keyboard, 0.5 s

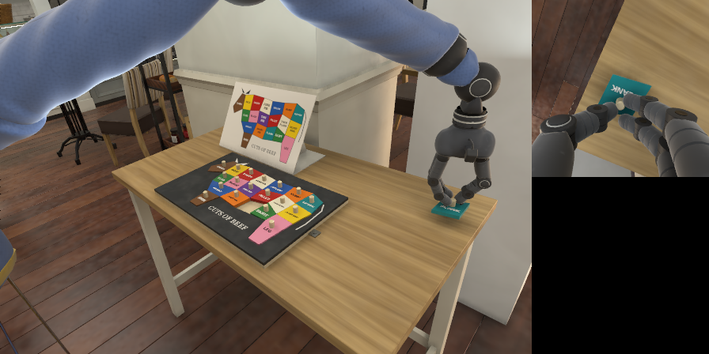R 397 464 652, 1 100 0, -92 1 38, 3, tips 0 -15 177, 15 13 178, -15 8 177. Base. Camera 529, -5 49 87, 100 10 0

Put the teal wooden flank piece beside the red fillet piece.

> r4 x3
